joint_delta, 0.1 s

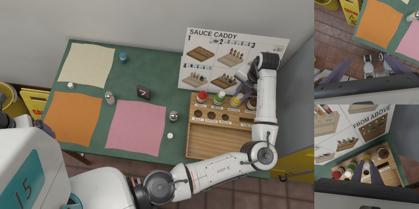R joints 99 99 -85 71 -96 102 -144, 274 -707 949, 0 0 -100, -90 -45 0, 24. L joints 112 36 -87 115 -66 97 -98, 355 113 1032, 0 0 -100, 0 -100 0, 128. Torso joints 322. Base. Camera 13 -212 1838, 36 -15 -92, -36 -93 1

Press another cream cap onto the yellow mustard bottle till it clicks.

R499500499500501499500522 B500500500
